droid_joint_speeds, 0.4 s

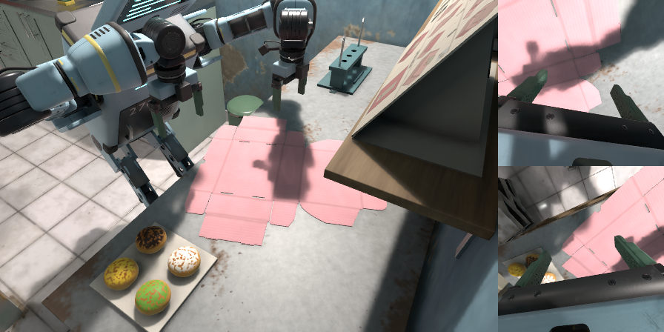R joints 152 32 -90 110 -61 96 -100, 419 -108 200, 0 0 -100, 0 100 0, 110. L joints 145 39 -95 94 108 -98 56, 529 203 163, 0 0 -100, 0 100 0, 110. Torso joints 320. Camera 1006 -489 657, -51 54 -67, 75 66 -3

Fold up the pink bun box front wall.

[0.01, 0.01, 0.00, 0.01, 0.00, 0.00, 0.01, 0.00, 0.01, 0.01, 0.00, 0.02, 0.00, 0.00, 0.01, 0.00, 0.000]
